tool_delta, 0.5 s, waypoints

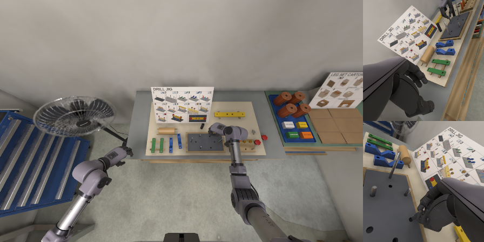R 218 837 274, -8 100 2, -76 -7 64, 0, tips 14 38 123, 21 56 126, 5 48 123, -12 42 56, -28 40 51. L -320 740 90, 0 100 0, -57 0 -82, 39, tips 15 -20 125, 23 -74 125, 5 -75 125, -13 -75 122, -34 -75 110. Base. Head 0 66. Camera 928, 0 91 41, 100 0 0

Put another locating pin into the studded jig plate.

R500499508500500500500t503509498i499490496m500499500r500501499l500500500 L500500500500500500501t500501500i500500500m500500500r500500500l500500500 B500500500
